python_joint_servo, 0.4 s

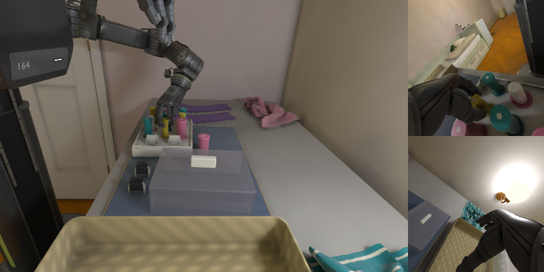R joints -14 128 25 112 103 -53 42, 502 -298 1134, 0 0 -100, 100 0 0, 81, tips 13 -10 103, 18 89 104, 3 90 105, -11 90 102, -24 88 86. L joints 73 41 -86 98 112 -65 -61, 436 68 869, -7 -2 -100, 34 94 -4, 25, tips 12 -21 105, 20 -58 106, 5 -58 105, -8 -35 48, -19 -35 43. Torso joints 686. Base. Camera 630 -569 1143, -10 90 -43, 99 13 5
right.servo_j([-0.247, 2.228, 0.435, 1.946, 1.792, -0.923, 0.726])
right.gripper.move(0.081)
right.move_thumb(0.013, -0.010, 0.103)
right.move_index(0.018, 0.089, 0.104)
right.move_middle(0.003, 0.090, 0.105)
right.move_ring(-0.011, 0.090, 0.102)
right.move_little(-0.024, 0.088, 0.086)
left.servo_j([1.278, 0.709, -1.503, 1.711, 1.959, -1.134, -1.062])
left.gripper.move(0.025)
left.move_thumb(0.012, -0.021, 0.105)
left.move_index(0.020, -0.058, 0.106)
left.move_middle(0.005, -0.058, 0.105)
left.move_ring(-0.008, -0.035, 0.048)
left.move_little(-0.019, -0.035, 0.043)
torso.move(0.686)
base.move(0.000, 0.000, 0.000)

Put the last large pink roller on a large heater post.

right.servo_j([-0.249, 2.227, 0.432, 1.949, 1.787, -0.919, 0.729])
left.servo_j([1.343, 0.687, -1.494, 1.676, 1.998, -1.165, -1.045])
left.gripper.move(0.049)
left.move_thumb(0.013, -0.008, 0.104)
left.move_index(0.020, -0.070, 0.105)
left.move_middle(0.005, -0.071, 0.105)
left.move_ring(-0.008, -0.034, 0.052)
left.move_little(-0.018, -0.033, 0.049)
torso.move(0.687)
